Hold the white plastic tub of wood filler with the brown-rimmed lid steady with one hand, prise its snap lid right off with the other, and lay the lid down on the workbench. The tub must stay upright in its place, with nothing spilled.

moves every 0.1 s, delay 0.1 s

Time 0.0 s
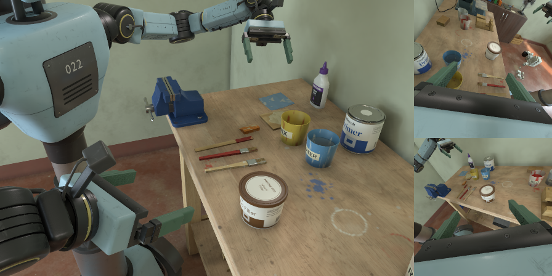C535 R481589341556545570578502437110e388605309 L543594480509551414402490483110e473594553

hold
R500498500 L500498500
R500493500e500493500 L500493500e500493500
R500487500e500486500 L500487500e500486500
R500480500e500481500 L500480500e500481500
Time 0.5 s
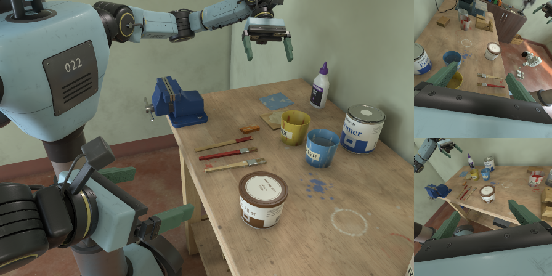C535 R481587341555545570578502437110e388604309 L543592480509551414402490483110e473592553

R500476500e501478499 L500476500e501478500
R500476500e501478499 L500476500e501477500
R500479500e500480500 L500480500e500479500
R500480500e500480500 L500481500e500480500
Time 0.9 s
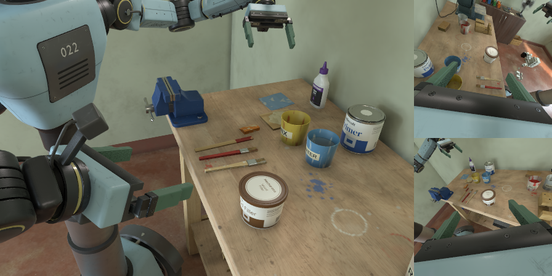C535 R481577341556545570578502437110e389594308 L543582480509551414402490483110e474583553

R500480500e500480500 L500480500e500480500
R500480500e500480500 L500480500e500480500
R500480500e500480500 L500480500e500480500
R500481500e500481500 L500480500e500480500
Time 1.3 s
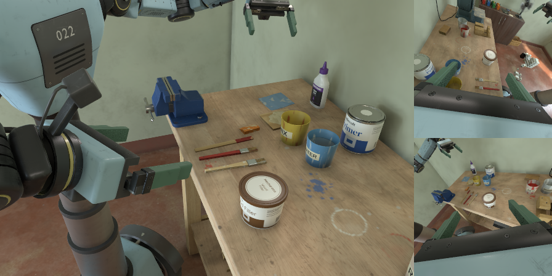C535 R481568341556545570578502437110e389586308 L543573480509551414402490483110e474574553

R500482500e500481500 L500481500e500481500
R500481500e500481500 L500481500e500481500
R500481500e500481500 L500481500e500482500
R500482500e500482500 L500482500e500482500
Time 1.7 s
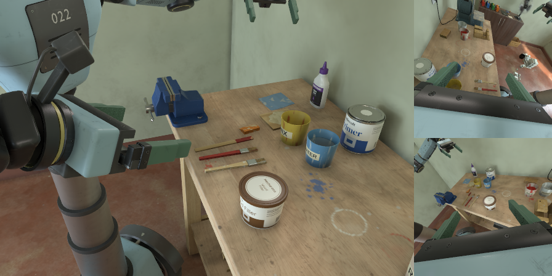C535 R481559341556545570578502437110e389577308 L543565480509551414402490483110e474566553

R500484500e499483501 L500484500e499483500
R500488500e497485502 L500489500e498486499
L500495500
hold
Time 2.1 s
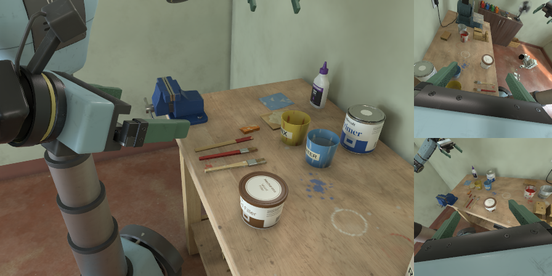C535 R481553341556545570578502437110e388570309 L543558480509551414402490483110e473558552

hold
hold
hold
R502509505500501500500 L497509492499498503460
R505519510500502499500 L493520484499496507460
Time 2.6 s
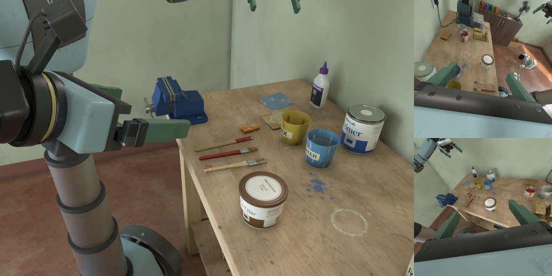C535 R481553342556545570578502437110e388569309 L543559480509551414402490483110e473558552

R509529515501502499500 L490531476498494511460
R511535519501503499500 L489537470497492514460
R512538521501504499500 L488540468497491516460
R511538521501504499500 L488539468497491516460
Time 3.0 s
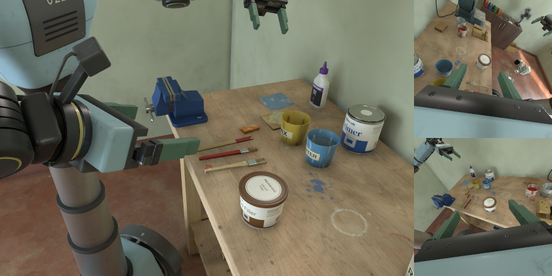C535 R485565348558544568575502434110e386576312 L540571470509550414406475476064e471564551

R511538520501503499500 L488538469497491515500
R512539520501503498500 L488537469496491516500
R512539519500504498500 L490536471496491516500
R512539520500504499500 L490535471497491516500
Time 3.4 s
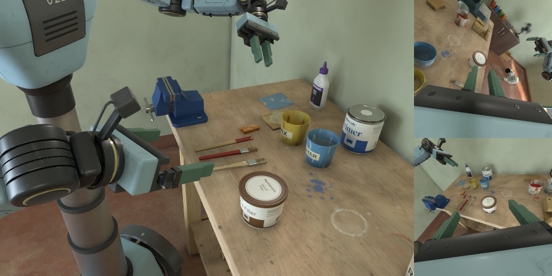C535 R490582357563542566572501431110e385585318 L535588456509547412419452466024e470570549

R512538520501504499500 L490533472497491516500
R512538519501505499500 L492531473497491515500
R512539519501505499500 L493530475497491515500
R513538519501504498500 L493529476497491515500
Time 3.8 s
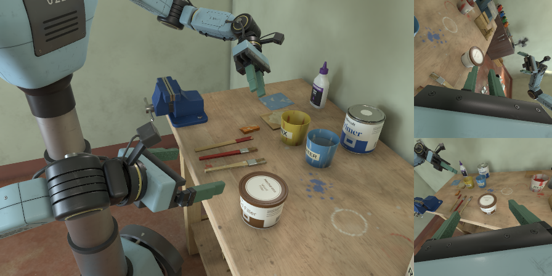C535 R495599366568540562567501426110e385593326 L531603444510545411439432459024e470579543

R513539519501504498500 L494528476497491516500
R513538519501505499500 L495525477497491516500
R513538518501506499500 L496523479497491516500
R514538518501506498500e506517529 L497521480497491516500
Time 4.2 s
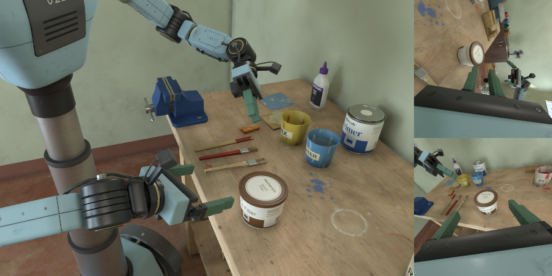C535 R500616374572537558562500422110e386601336 L528615433511543410463418456024e469587535

R515540518501506498500 L497520481497491516500
R515538516501506498500 L498517483498491515500
R514534514501506498500 L500514486498492513500
R513527511501506498500 L501510489498494511500
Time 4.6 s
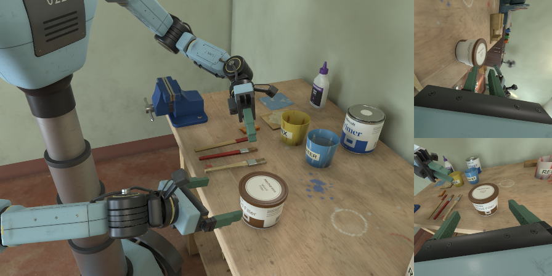C535 R507633382578534552555500417110e389607349 L527623425513541410490410457024e469593529

R510520507501505499500 L500507492498495509500
R508515504501504499500 L501504495499496506500
R504508502 L500502498499498503500
R501502501500501500500
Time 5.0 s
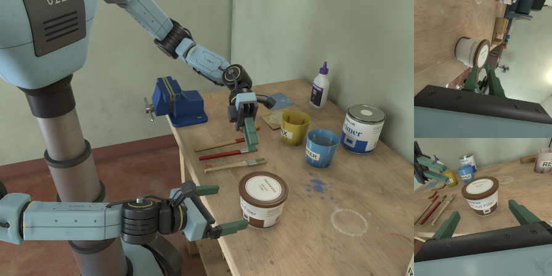C535 R512642386583531547549500413110e393609357 L527627421515541410505409460024e469595525

hold
R500500500 L500500500
R501502500
R505508504
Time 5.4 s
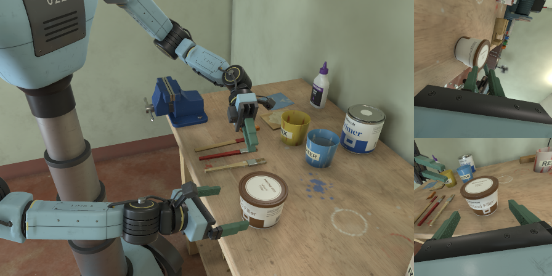C535 R512643386583531546548500412110e393610357 L527627421515540410506408460024e469595525

R511515508
R518519512 L500500500
R524519514
R528515516
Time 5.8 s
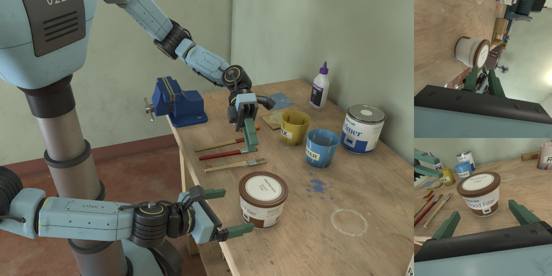C535 R516649389583531546549500413110e399609362 L527627421515540410506408460024e469595525

R529510517
R525505514
R520502511
R514501507
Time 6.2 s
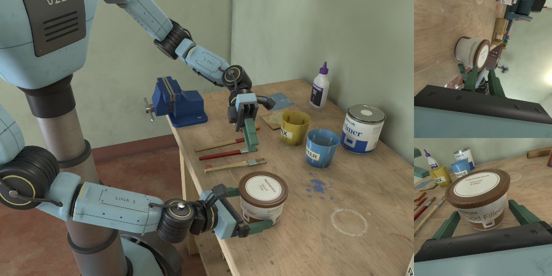C535 R528653396583531546549500413110e414605371 L527627421515540410506408460024e469595525

R509500505
R505500503
hold
hold
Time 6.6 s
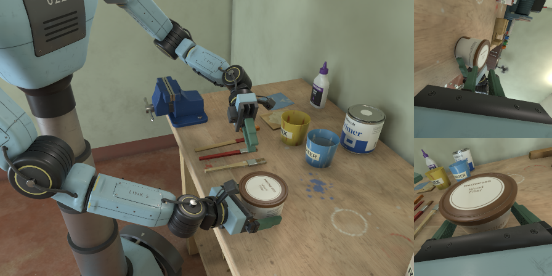C535 R533653399583531546549500413110e420602374 L527627421515540410506408460024e469595525

R500500499500500500460
R500500500500500500460
R500500500500500500460
R500500500500500500490
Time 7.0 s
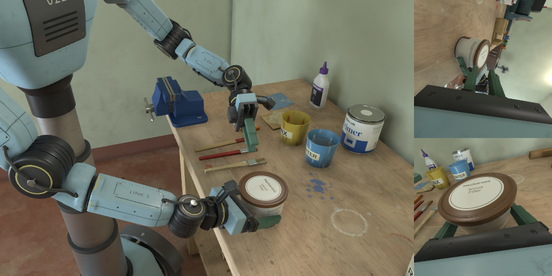C535 R533653399583531546549500413103e420602374 L527627421515540410506408460024e469595525

R500500500500500500490
R500500500500500500490
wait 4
L500509497497500500500
L501517493494500499500
L502522487491500499500
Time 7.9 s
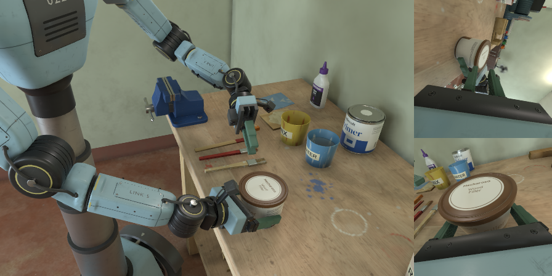C535 R533653399583531546549500413103e420602374 L527630420515538408506407463024e468596524

L503521482489500498500
L503515480491500498500
L503508481494500499500
L503504486
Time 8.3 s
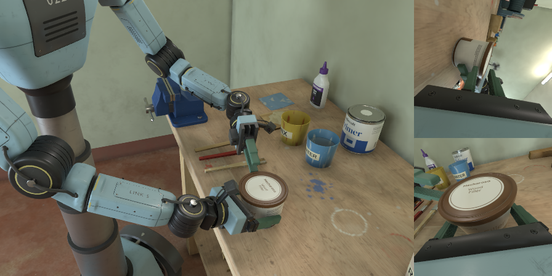C535 R533653399583531546548500413103e420602374 L529637413515524404504403476024e463605511

L501503490499500500500
hold
hold
L500500499500500500476
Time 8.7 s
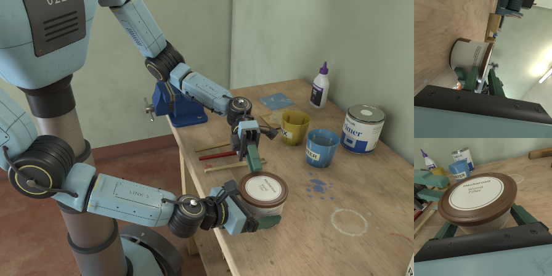C535 R533653399583531546548500412103e420602374 L530638409515522404504403478024e463606505

hold
hold
hold
R499501502
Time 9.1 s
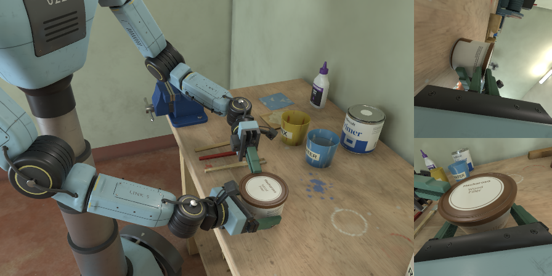C535 R533653398583531546548500412103e420602374 L530639409515523404504403478009e463606506

R499502502 L500496499
R499503502 L500493499
R499506502 L500490499
R499508501 L500488500
R499510500 L500484499
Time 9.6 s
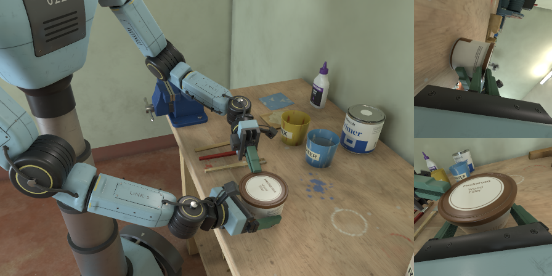C535 R533653399583529547549502413103e421602375 L529638409516524404504403476009e464606507

L500488499
R499509500 L502489499
L502487499
R499507500 L501484499e502497506
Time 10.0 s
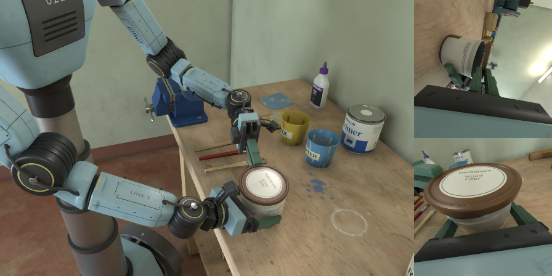C535 R533653399584529546549500413103e422602375 L529631409515522404503402478008e465604509

R499506500 L501484499
R499504500 L501487499
R499503500 L501490499
hold
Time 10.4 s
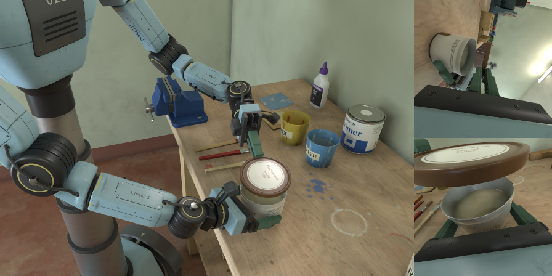C535 R533654399583530546549500413103e421602375 L529625408515522404504403478008e466603511

L501498500
hold
hold
L512499500502496500500
L525499499504492501500
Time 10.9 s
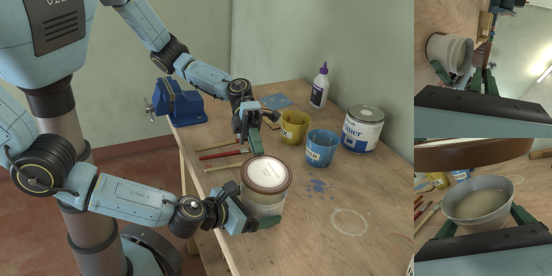C535 R533654399583530546549500413103e421602375 L530623408515522404504402478008e467602512

R499503500500500501500 L536502498506488503500
L541507498507485504500
L539513500508484503500
L534520501508484503500
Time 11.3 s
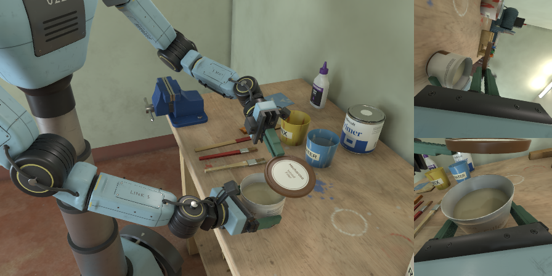C535 R533654399583530546548500413103e421602375 L544624408530530410511405472008e474599510

L528527501507484504500
L522531501507484504500
L515532502507485503500
L509531502506487502500
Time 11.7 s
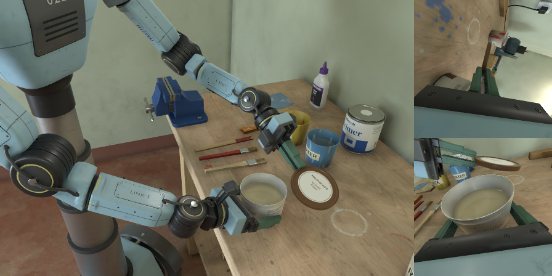C535 R533654399583530546548500412103e421602375 L556635408548542423524409466008e476600501

L504527502505490502500
L502522501504493502500
L502514501502495501500
L501509501501497501500
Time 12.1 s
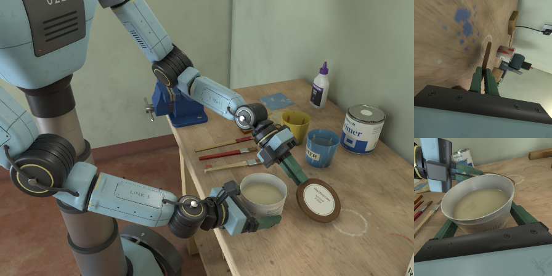C535 R533654399583530546548500412103e421602375 L559646409557549434532413463008e471605491

L500505500
hold
hold
L500503500502500501500
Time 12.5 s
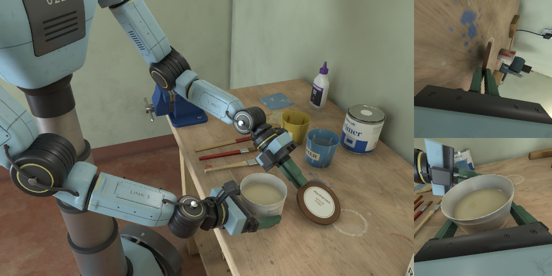C535 R533654399583530546548500412103e421602375 L559648409559548436533413465008e469606489

hold
hold
R501500500500500500500
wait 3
R500500500500500500510 L500506501501500501516
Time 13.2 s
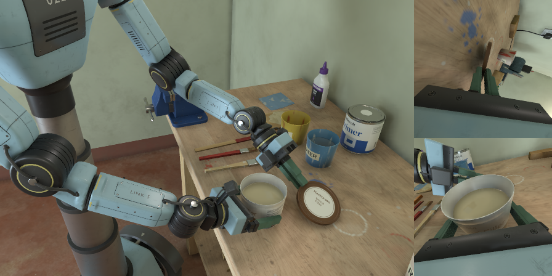C535 R533654399583530546548500412103e421602375 L559648409559549436533413464008e469606489

L501510501
L501512500
L500512499
R497501498 L499511500
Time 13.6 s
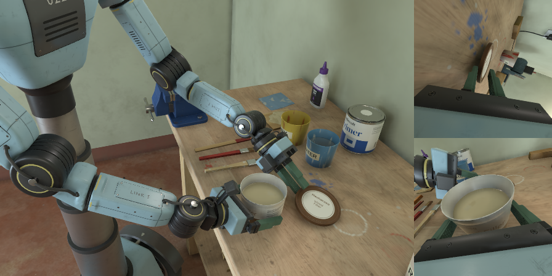C535 R533654399583530546548500412110e421602375 L559652409559550436534413463024e470605489

R493502496500500501500 L500507501
R489502495 L498504503
R486500493 L496501504
R482498490 L494500507
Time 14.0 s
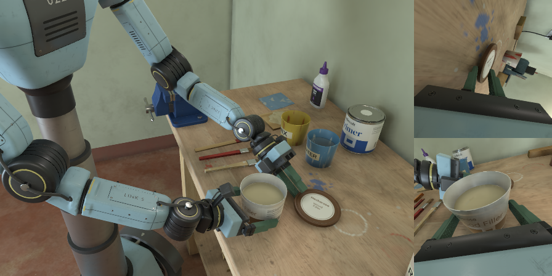C535 R530654397583531546548500412110e417604373 L559655410559550436534413463024e470605488

R478497488 L492498509
R477495488 L489497512
R478492489 L487494514
R481487489 L485486516
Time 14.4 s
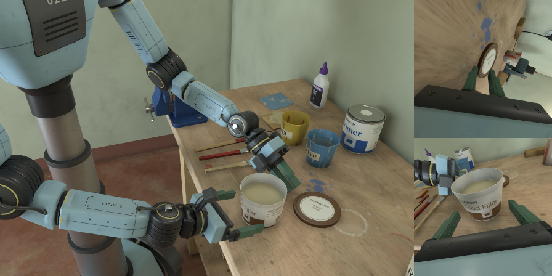C535 R520652392583531546548500412110e406608367 L555654414559550436534413463024e466607493

R483484491 L485478516
R486480493 L488472513e486502519
R490478495 L491470510
R494480497 L495474506
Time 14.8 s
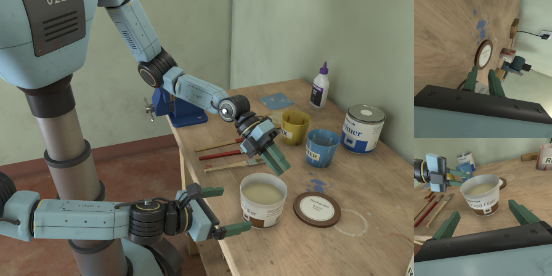C535 R513645388583531546548500412110e396609358 L549644420559550436534413463024e458609501

R496484498 L497479504
R498491499 L499488502
L500496500
hold
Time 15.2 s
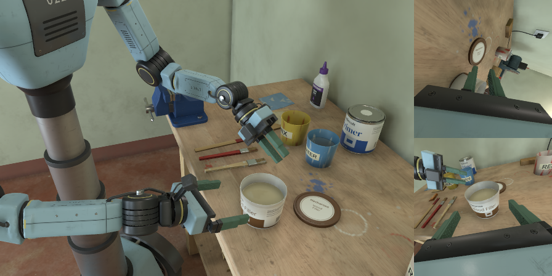C535 R512639387583531546548500412110e393608354 L547636422559550436534413463024e456609503

hold
hold
hold
hold
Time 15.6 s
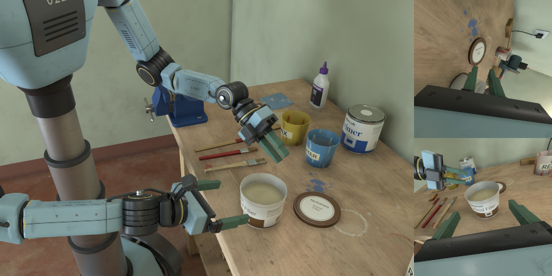C535 R512639387583531546548500412110e393608354 L547636422559550436534413463024e456609503

hold
hold
hold
hold
